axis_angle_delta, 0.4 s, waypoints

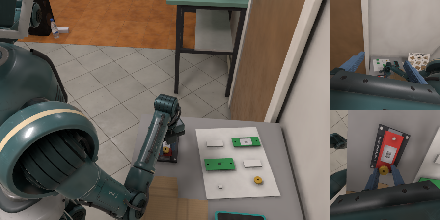R 411 -113 48, 0 0 -100, 97 -25 0, 34. L 307 176 596, 57 -78 -23, -81 -58 -5, 110. Base. Camera 6 -604 864, 45 55 -70, 78 -63 0

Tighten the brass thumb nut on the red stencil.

right position: 0.0 0.0 0.0; rotation: 0.01 -0.01 1.00 28.6
left position: 0.0 0.0 0.0
base: 0.0 0.0 0.0
